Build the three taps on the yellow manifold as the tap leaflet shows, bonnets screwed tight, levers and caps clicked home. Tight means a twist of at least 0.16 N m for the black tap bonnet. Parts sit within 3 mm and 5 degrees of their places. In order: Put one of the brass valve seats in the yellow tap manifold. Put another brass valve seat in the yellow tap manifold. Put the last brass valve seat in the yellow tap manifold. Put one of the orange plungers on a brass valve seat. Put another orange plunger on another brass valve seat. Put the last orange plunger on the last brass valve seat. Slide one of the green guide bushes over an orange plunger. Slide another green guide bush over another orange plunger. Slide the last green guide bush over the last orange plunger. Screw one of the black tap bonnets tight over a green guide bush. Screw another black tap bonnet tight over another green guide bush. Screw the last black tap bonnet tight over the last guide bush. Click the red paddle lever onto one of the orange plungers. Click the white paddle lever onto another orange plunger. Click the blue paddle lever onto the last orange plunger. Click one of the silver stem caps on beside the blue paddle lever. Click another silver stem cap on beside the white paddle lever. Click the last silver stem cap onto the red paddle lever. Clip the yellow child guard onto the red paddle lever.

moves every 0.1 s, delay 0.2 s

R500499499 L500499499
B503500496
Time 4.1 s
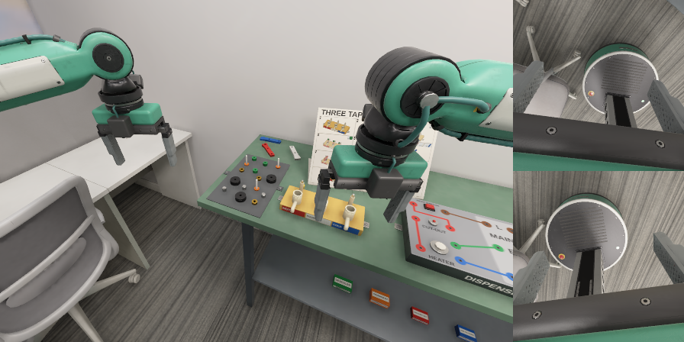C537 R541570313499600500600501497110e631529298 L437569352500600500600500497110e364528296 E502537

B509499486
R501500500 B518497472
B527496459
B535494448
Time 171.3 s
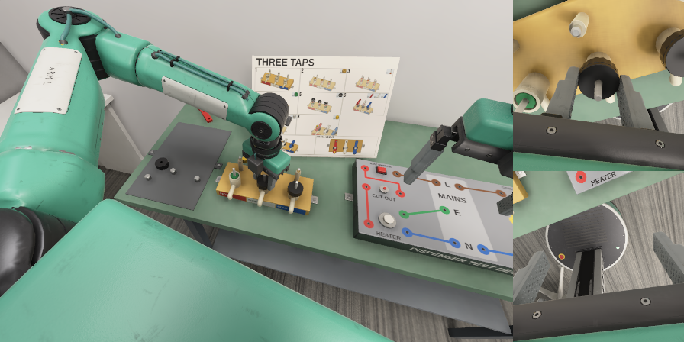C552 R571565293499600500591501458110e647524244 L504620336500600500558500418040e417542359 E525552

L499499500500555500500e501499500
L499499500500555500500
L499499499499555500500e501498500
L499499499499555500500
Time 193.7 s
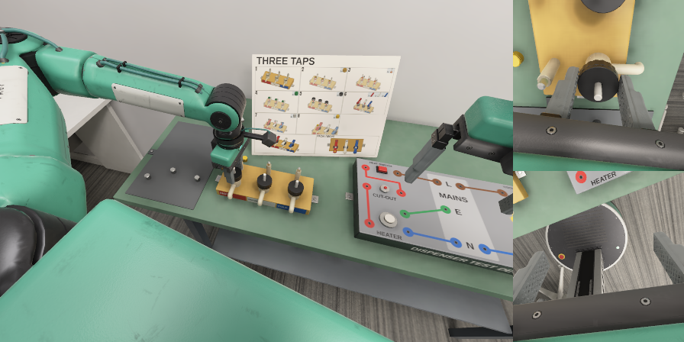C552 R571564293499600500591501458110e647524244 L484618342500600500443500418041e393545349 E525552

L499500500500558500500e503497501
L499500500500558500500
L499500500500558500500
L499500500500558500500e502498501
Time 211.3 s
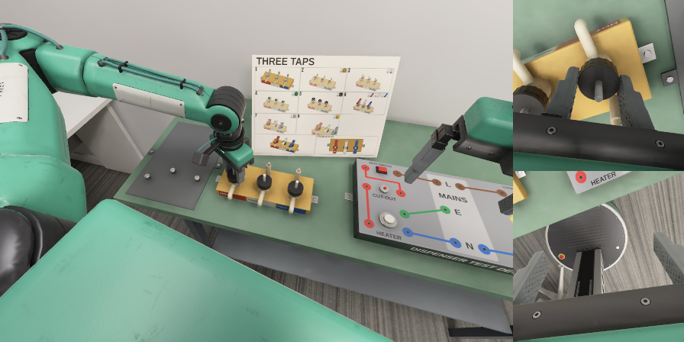C552 R571565293499600500591501458110e647524243 L484620342501600500432500573040e393544349 E525552

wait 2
L499499499500502501510
hold
L499499499500501500500
hold
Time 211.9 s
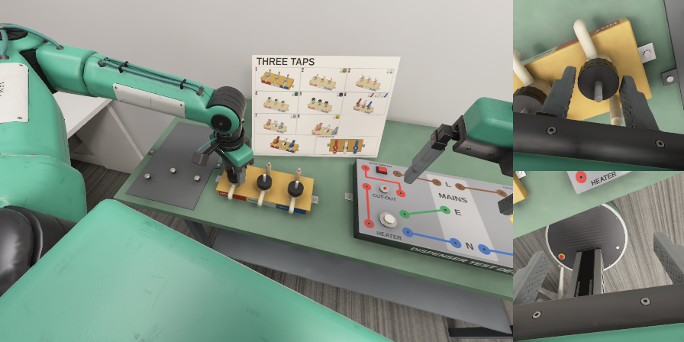C552 R571565293499600500591501458110e647524243 L484620342500600500433500574050e393544349 E525552

L500495499
L500487499
L500480499
L500476498
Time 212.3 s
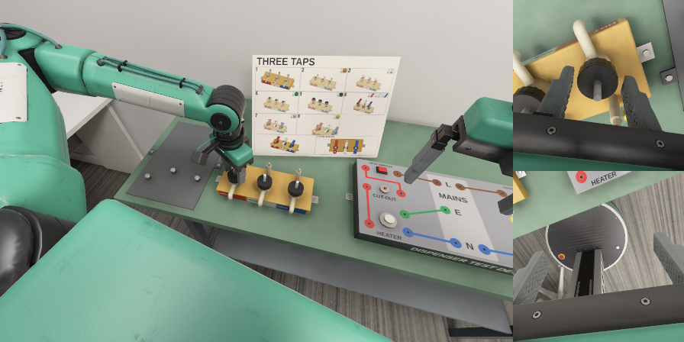C552 R571565293499600500591501458110e647524243 L484617342500600500433500574050e393544349 E525552

L499477501500499500500
L497481506500497500500
L493487515500493500500
L489494525500488500500e491499494
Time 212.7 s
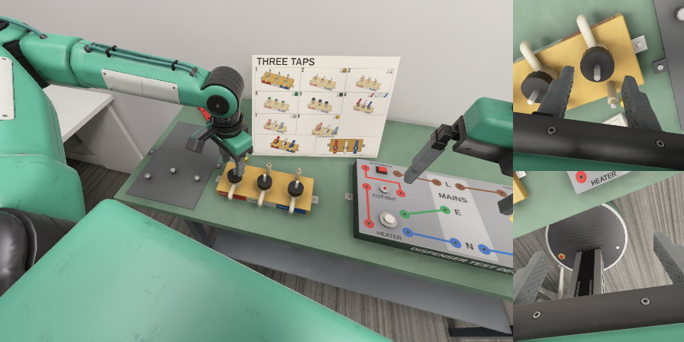C552 R571565293499600500591501458110e647524244 L483608343500600500432500573050e391541347 E525552

L485500535500484500484e489501493
L482504543500481500500e490503493
L480507548500479500500
L479509550501479500500
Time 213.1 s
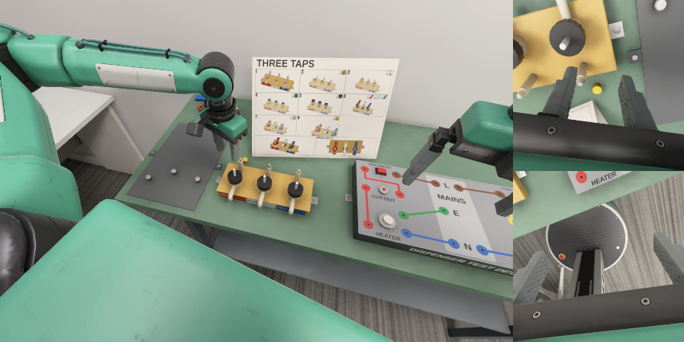C552 R571566293499600500591501458110e647524244 L477609358500600499417501556034e386542344 E525552

L479512550501479500500
L479513549501478500500
L479514549500478501500
L480516550500479501500e507504506
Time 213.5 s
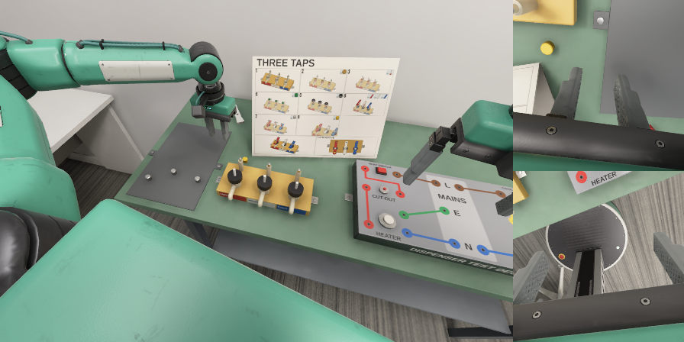C552 R571566293499600500591501458110e647524243 L468614379501600500404501527034e383545342 E525552

L481517549501479500500e509502507
L480516549501479500500e512504509
L479516549501479500500e515507511
L480515550501479500500e519506513
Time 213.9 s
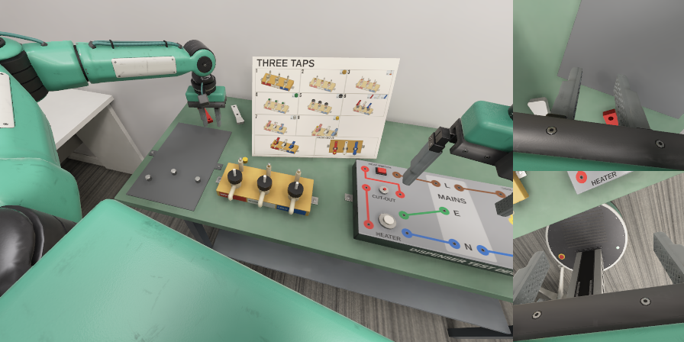C552 R571566293499600500591501458110e647524243 L458622401500600499400500495034e387547345 E525552

L481514549501479500500
L483511546501480500500
L485510539501482501500
L489507530501486501500
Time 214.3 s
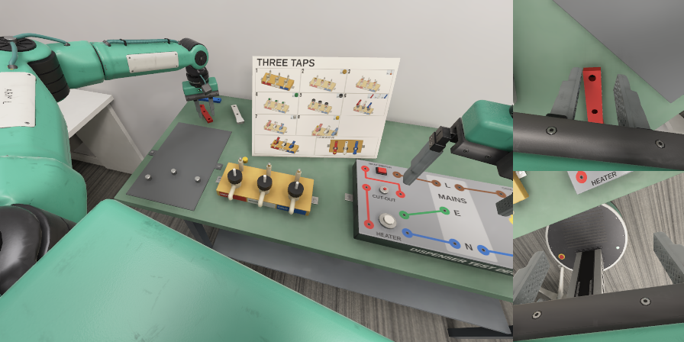C552 R571565293499600500591501458110e647524243 L449628422501600499406500465034e395550350 E525552

L493504519501491500500
L497502509501495500500
hold
L501499500
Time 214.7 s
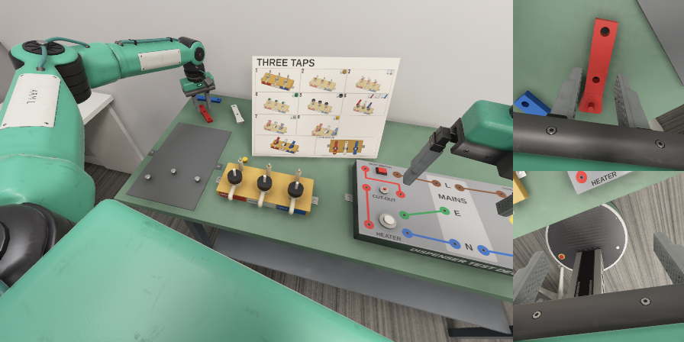C552 R571566293499600500591501458110e647524243 L445631431500600499413500451034e400553353 E525552

hold
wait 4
L501498498
hold
hold
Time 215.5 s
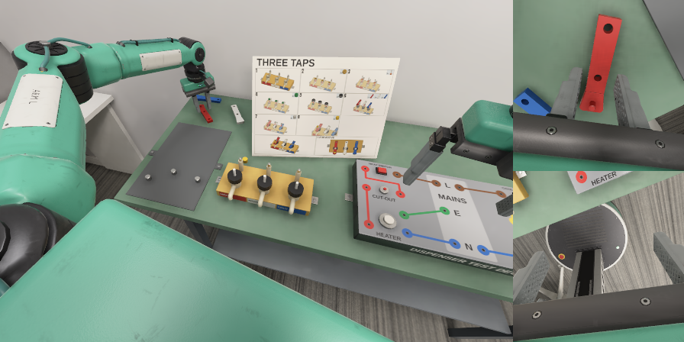C552 R571565293499600500591501458110e647524243 L446631432500600500413500451034e400553353 E525552

L500498499
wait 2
L501503498
L501507497
L500510497
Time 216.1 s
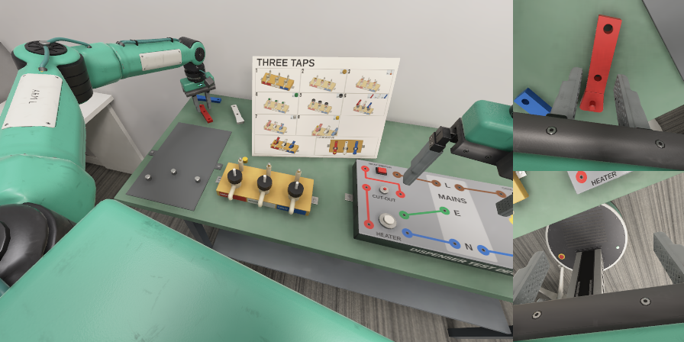C552 R571565293499600500591501458110e647524243 L446631432500600500413500451034e400553353 E525552

L500510498
L500508498e505503503
L501504499e505500502
L500501499
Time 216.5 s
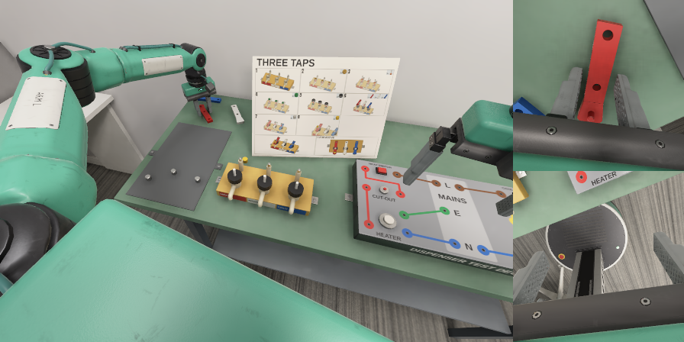C552 R571565293499600500591501458110e647524243 L446636431500600500413500451034e401555353 E525552

hold
hold
L500498499500500500477
hold
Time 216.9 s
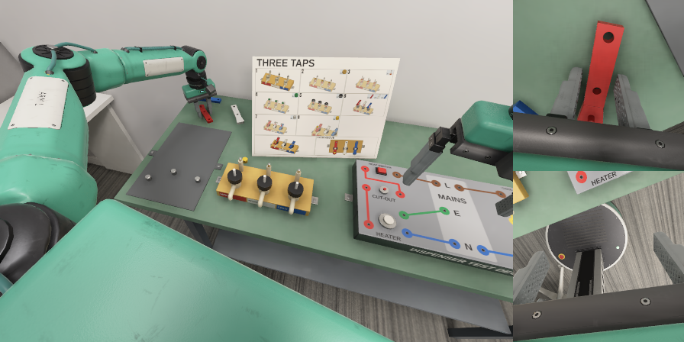C552 R571566293499600500591501458110e647524243 L446637431500600500413500451034e401555353 E525552

hold
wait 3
L501493497
L502486495500498500500
L505481488500491500500
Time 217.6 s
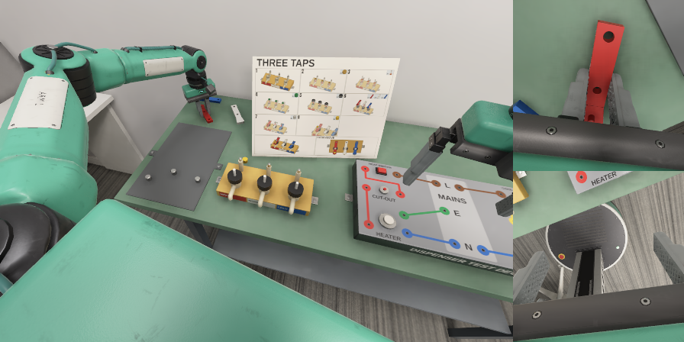C552 R571566293499600500591501458110e647524243 L446637431500600500413500451021e401554353 E525552

L508479479500484500500
L512477469500477500500
L516476461499470500500e484486490
L519477455499466500500e485486490
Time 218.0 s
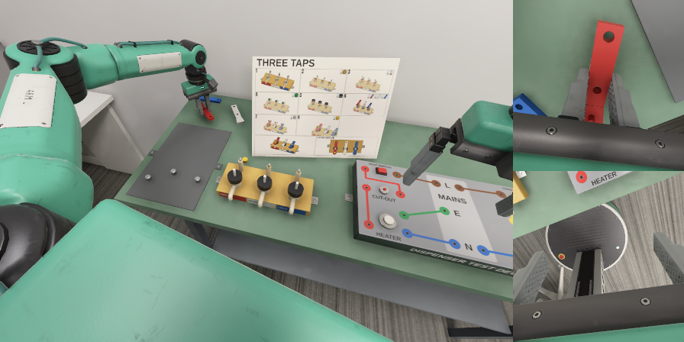C552 R571566293499600500591501458110e647524243 L448629425500600500422500437021e395550350 E525552

L520477452499465500500e487489491
L520479451499465500500e489492492
L520480452499464500500e491492493
L520481452499464500500
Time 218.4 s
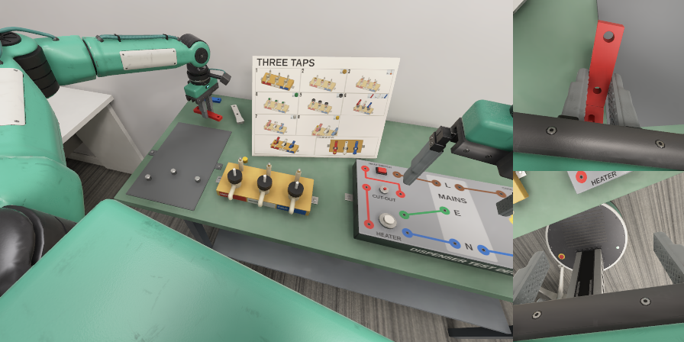C552 R571565293499600500591501458110e647524243 L456619407500600501462501408021e387545345 E525552

L521482451499464500500
L521484452499465500500
L520486452499465500500
L520488452499464500500e503492501
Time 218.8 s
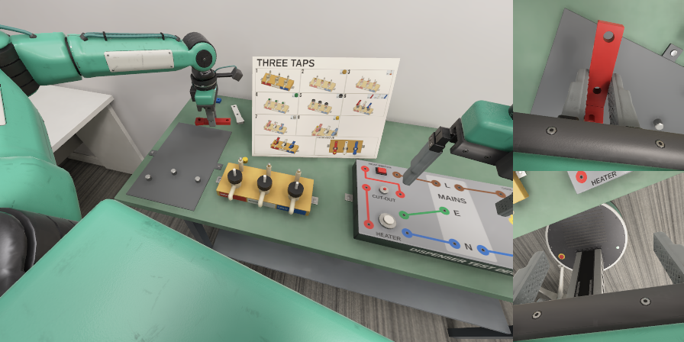C552 R571566293499600500591501458110e647524243 L465612387500600501514501401021e384543342 E525552

L520490452499464500500e507490503
L521492452499465500500
L520495452499465500500
L519498454499465500500
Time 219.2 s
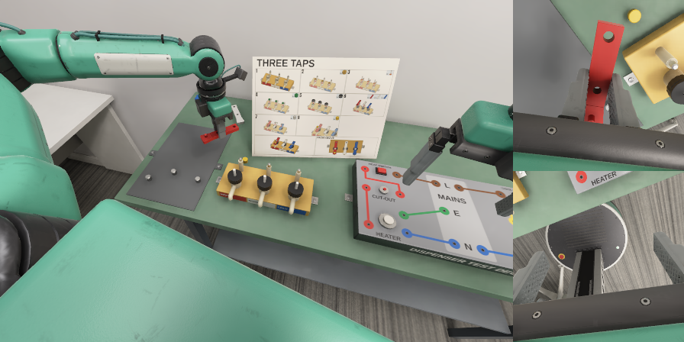C552 R571566293499600500591501458110e647524244 L474607367500600500562500422021e385539343 E525552

L518500457499467500500
L514503466499473500500
L510504475499480500500e513495507
L506504485499488500500
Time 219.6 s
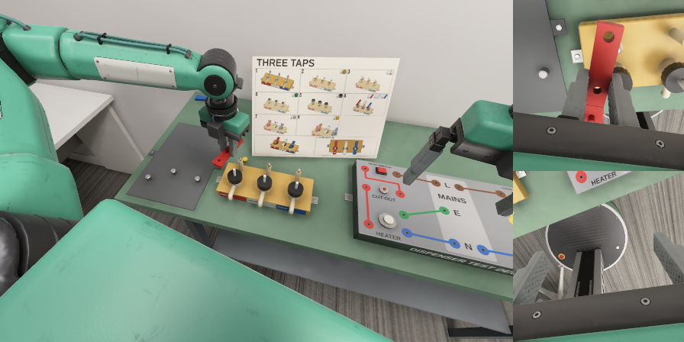C552 R571566293499600500591501458110e647524244 L482607348500600500592500460021e391538346 E525552

L503502493500494500500
hold
L500500499
hold
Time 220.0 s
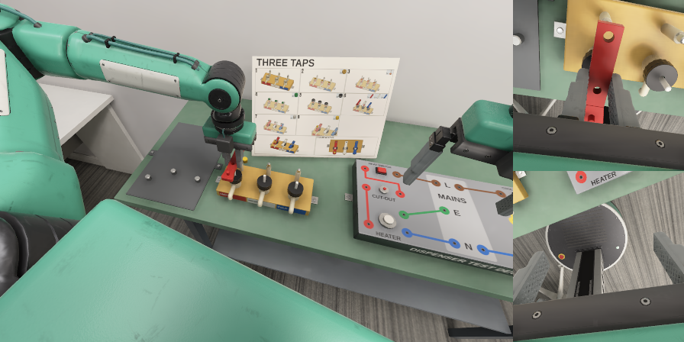C552 R571566293499600500591501458110e647524244 L484608343500600499597500475021e393536347 E525552

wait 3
L499499499
L499500500
hold
hold
